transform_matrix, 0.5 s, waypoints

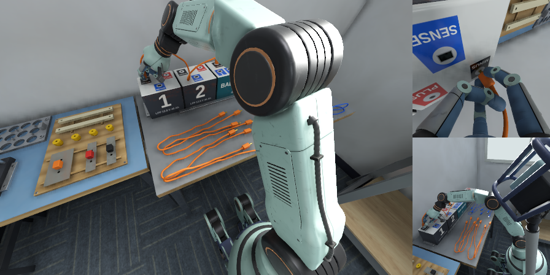R 675 183 145, 47 51 -72, 40 60 69, 22, tips 0 29 102, 13 6 149, -14 3 149. Base. Camera 86 179 448, 54 -24 -81, -41 -91 0
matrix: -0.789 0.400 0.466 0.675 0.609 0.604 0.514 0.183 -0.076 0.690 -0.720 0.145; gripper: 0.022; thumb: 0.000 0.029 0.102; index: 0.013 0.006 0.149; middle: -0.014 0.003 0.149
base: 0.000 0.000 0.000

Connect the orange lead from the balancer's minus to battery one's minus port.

matrix: -0.727 0.492 0.478 0.675 0.682 0.597 0.423 0.186 -0.078 0.634 -0.770 0.138; gripper: 0.007; index: -0.002 0.000 0.142; middle: 0.003 0.002 0.141
